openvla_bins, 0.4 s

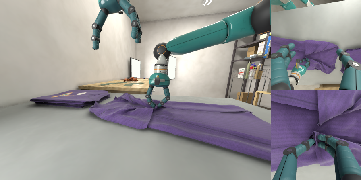R 100 69 424, -5 98 19, -95 -10 29, 8, tips 0 -12 143, 12 13 145, -12 13 145. L -59 -139 250, 1 100 3, -93 0 37, 115, tips 0 67 145, 12 -65 146, -12 -65 147. Base. Head -28 10. Camera 166, 0 -98 -17

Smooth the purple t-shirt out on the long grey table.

131 128 127 128 128 128 22 128 132 127 128 125 127 128 125 127 128 128 128 128 128 128 232 128 128 128 128 128 128 128 128 128 128 128 128 128 128
